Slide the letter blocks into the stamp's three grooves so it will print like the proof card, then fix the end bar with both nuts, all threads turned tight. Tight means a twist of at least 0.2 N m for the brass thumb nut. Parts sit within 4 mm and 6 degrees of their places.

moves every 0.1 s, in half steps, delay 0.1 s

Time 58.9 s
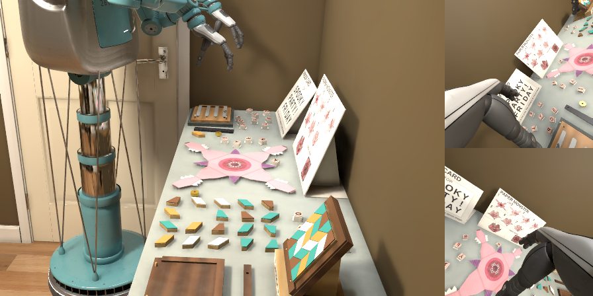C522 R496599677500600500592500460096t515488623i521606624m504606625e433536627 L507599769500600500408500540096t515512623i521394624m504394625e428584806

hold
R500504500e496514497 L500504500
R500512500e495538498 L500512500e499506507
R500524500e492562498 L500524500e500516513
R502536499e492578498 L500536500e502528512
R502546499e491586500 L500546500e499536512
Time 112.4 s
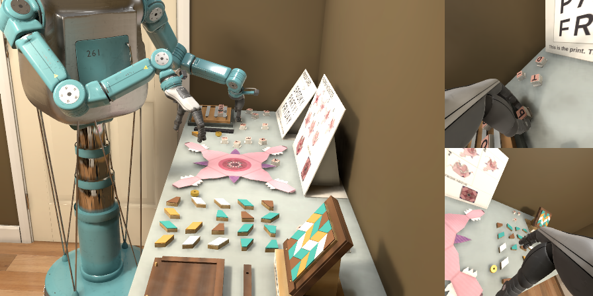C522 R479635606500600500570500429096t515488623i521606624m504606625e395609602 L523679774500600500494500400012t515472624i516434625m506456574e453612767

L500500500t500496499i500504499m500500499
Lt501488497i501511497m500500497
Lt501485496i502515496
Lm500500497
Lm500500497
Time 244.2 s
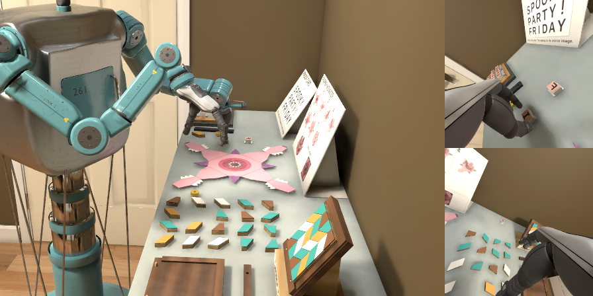C522 R492620561500600500585500448096t515488623i521606624m504606625e420618549 L508674709500600500494500400020t515478625i516429626m507456574e438622709

L498532508t500493500i499506500
L499526503i500506500
L500516500t500494500i501507500
L500506500t500495500
Lt501495498i501507498m500500499
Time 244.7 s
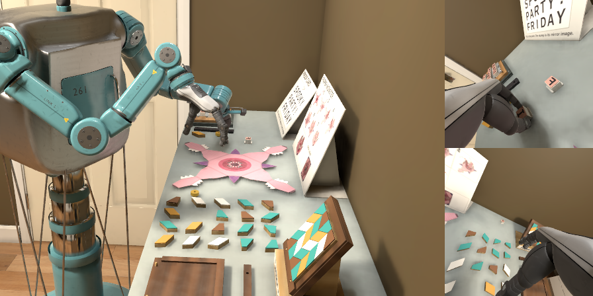C522 R492620561500600500585500448096t515488623i521606624m504606625e420618549 L508679710500600500494500400010t515471625i515435626m507456574e437623708

Lt501489496i501512496m500500497
Lt501486495i502515494
Lt501484495m500500497
Li502514495m500500497
Lm500500497
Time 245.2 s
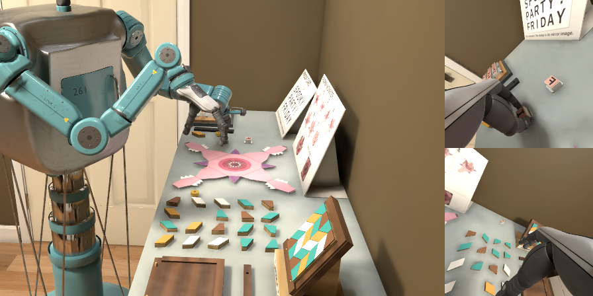C522 R492620561500600500585500448096t515488623i521606624m504606625e420618549 L508680710500600500494500400009t515470624i515437625m507456570e437623708

L500498500m500500497
L500486500
L500470500m500500497
L497448504e502482517
L493434513m500500497e497476524
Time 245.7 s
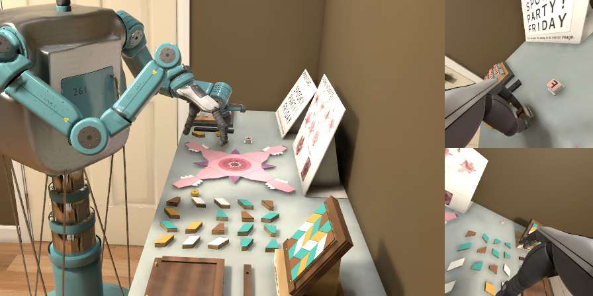C522 R492620561500600500585500448096t515488623i521606624m504606625e420618549 L507673710500600500494500400009t515470624i515437625m507456566e437621710

L482440542e479472529
L467458570m500499497e458472532
L459478588500498500500e444474528
L458494595e441478521
L457500598e443478517
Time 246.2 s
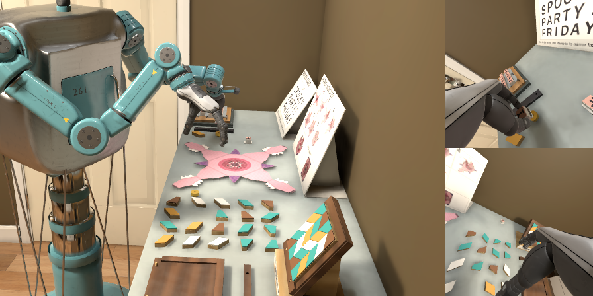C522 R492620561500600500585500448096t515488623i521606624m504606625e420618549 L499664728500600499495499400009t515470624i515437625m507455563e426615717

L455500597e446478513
L455500597e451478510
L456502596e459478508
L458510591e467482506
L462520582
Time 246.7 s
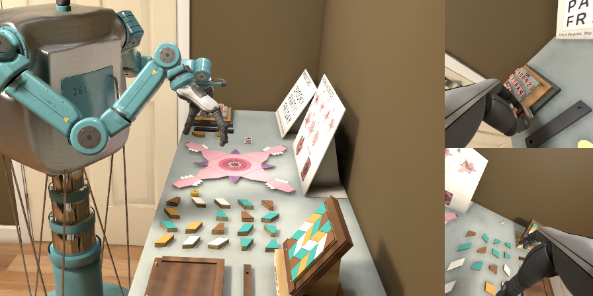C522 R492620561500600500585500448096t515488623i521606624m504606625e420618549 L488665754500600499494499400009t515470624i515437625m507455563e414609720

L473526555
L486528528
L496520509
L499510503
hold
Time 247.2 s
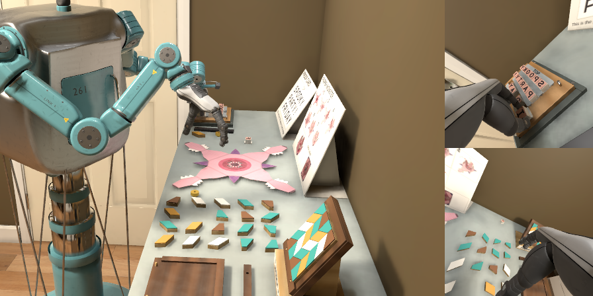C522 R492620561500600500585500448096t515488623i521606624m504606625e420618549 L484670762500600500495500400009t515470624i515437625m507455563e412609719

L500500500500498500500
hold
hold
hold
L500506500
L498512501500498500500
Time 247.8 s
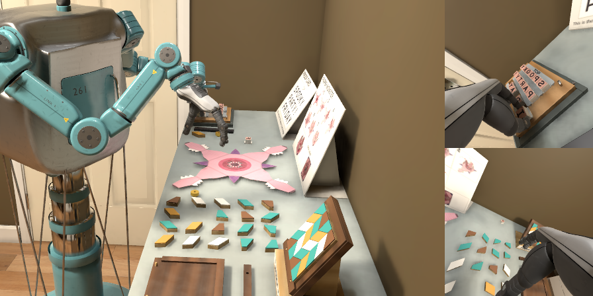C522 R492620561500600500585500448096t515488623i521606624m504606625e420618549 L484671762500600500495500400009t515470624i515437625m507455563e412610719

L497514499500496500500
L498512501
L499512503
L499510507
L500504513
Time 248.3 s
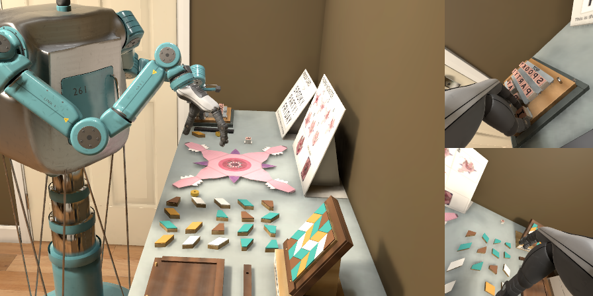C522 R492620561500600500585500448096t515488623i521606624m504606625e420618549 L484674762500600500497500400009t515470624i515437625m507455563e413611718

L501504522t502489497i502511497
L502504533t501496499i501504499
L501504540t500501500i500499500
L499502541i500498500
L500502534t500501500i500498500
